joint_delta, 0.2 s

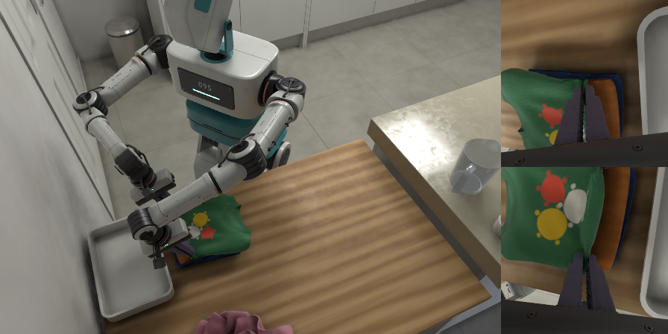R joints 80 17 -82 87 -84 78 20, 437 51 876, -15 35 -92, 71 -61 -35, 7. L joints 98 8 -118 47 -62 97 83, 532 163 875, -31 15 -94, 71 -61 -34, 5. Torso joints 318. Base. Camera 907 613 1952, -54 -33 -78, -50 87 -2

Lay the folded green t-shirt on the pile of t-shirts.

R492504497487497495480499 L480473499448496503480495
